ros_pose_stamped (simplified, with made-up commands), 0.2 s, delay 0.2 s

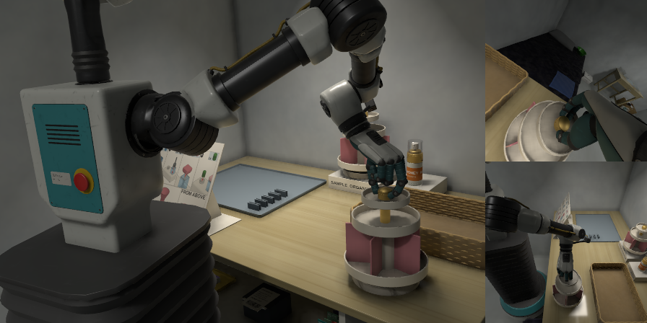R 343 -469 1025, 0 0 -100, -31 -95 0, 24, tips 14 26 125, 25 65 126, 6 65 126, -10 40 66, -21 39 59. Base. Camera -636 -663 1399, 84 47 -28, 46 -88 -9
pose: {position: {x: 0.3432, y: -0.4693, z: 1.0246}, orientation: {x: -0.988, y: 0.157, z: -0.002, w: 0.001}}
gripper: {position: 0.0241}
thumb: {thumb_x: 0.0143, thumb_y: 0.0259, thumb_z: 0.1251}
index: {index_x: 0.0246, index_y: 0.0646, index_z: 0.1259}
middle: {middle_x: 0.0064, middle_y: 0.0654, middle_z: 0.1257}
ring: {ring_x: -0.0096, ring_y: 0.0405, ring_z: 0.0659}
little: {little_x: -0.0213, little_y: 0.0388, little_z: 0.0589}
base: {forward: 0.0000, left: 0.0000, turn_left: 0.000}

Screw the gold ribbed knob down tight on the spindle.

pose: {position: {x: 0.3445, y: -0.4691, z: 1.0244}, orientation: {x: -0.811, y: 0.584, z: 0.000, w: 0.002}}
gripper: {position: 0.0086}
thumb: {thumb_x: 0.0161, thumb_y: 0.0369, thumb_z: 0.1223}
index: {index_x: 0.0235, index_y: 0.0590, index_z: 0.1246}
middle: {middle_x: 0.0064, middle_y: 0.0629, middle_z: 0.1240}
ring: {ring_x: -0.0095, ring_y: 0.0404, ring_z: 0.0607}
little: {little_x: -0.0203, little_y: 0.0392, little_z: 0.0550}
base: {forward: -0.0001, left: 0.0001, turn_left: 0.000}
